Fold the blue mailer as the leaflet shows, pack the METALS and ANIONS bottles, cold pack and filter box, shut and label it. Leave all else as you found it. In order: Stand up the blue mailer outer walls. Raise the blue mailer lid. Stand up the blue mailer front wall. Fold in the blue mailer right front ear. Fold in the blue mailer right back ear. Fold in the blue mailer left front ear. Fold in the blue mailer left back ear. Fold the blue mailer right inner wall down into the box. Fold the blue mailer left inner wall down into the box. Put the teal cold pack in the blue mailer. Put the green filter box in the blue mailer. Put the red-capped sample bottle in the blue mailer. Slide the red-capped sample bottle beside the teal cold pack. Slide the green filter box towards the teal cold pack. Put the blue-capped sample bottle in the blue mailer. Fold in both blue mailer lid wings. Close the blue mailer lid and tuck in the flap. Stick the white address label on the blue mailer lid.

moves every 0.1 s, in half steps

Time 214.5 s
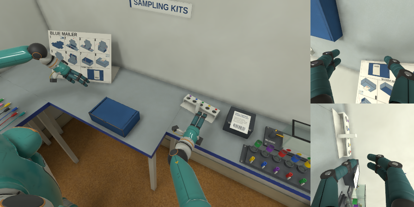C546 R548651367552511585505401510026t500477645i512521646m488521646e518608252 L394647429541589519417529547106t500562645i512439646m488439646e301600389

hold
Rm500501500
hold
B500497500
B499491500
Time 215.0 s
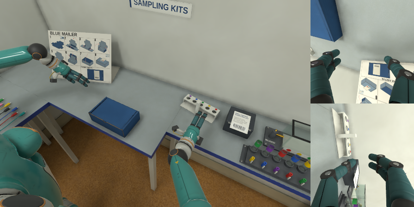C546 R549651366552511585505401510029t500476646i512523647m488523647e519608252 L394648428541589519417529547106t500562645i512439646m488439646e301600389

B499484500
B499478499
B498473499
B498470499
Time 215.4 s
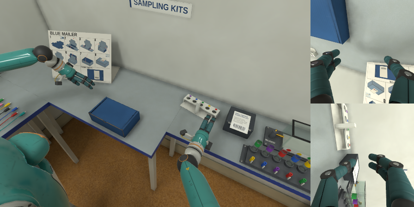C546 R558651360552511584505401510029t500476646i512523647m488523647e526608247 L403648423541589518417529547106t500562645i512439646m488439646e309600384

B498468499
B498466499
B497466500
B497468500
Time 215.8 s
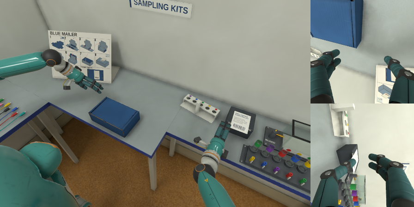C546 R569651353553511584505401510029t500476646i512523647m488523647e539608238 L415648415541589518417529547106t500562645i512439646m488439646e322600376

B498470499
B499474499
B499479499
B499484500
